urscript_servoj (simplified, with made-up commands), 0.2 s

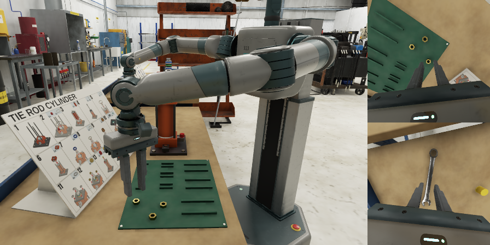R joints 109 82 -124 95 -89 74 -29, 483 -627 45, 0 0 -100, -66 76 0, 34. L joints 88 22 -100 56 -86 80 -46, 778 207 50, 0 0 -100, 98 18 0, 31. Torso joints 638. Base. Camera 962 745 430, -50 -80 -33, -85 53 1
right: servoj([1.8944, 1.4368, -2.1671, 1.6577, -1.5494, 1.2886, -0.5098])
right: rq_move(187)
left: servoj([1.5333, 0.3761, -1.7465, 0.9754, -1.4978, 1.3896, -0.7948])
left: rq_move(193)
set_torso([0.638])
set_base([0.000, 0.000, 0.0000])

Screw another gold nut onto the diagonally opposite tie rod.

left: servoj([1.4934, 0.3629, -1.7526, 0.9492, -1.5124, 1.3544, -0.8053])
set_base([0.000, 0.000, 0.0001])
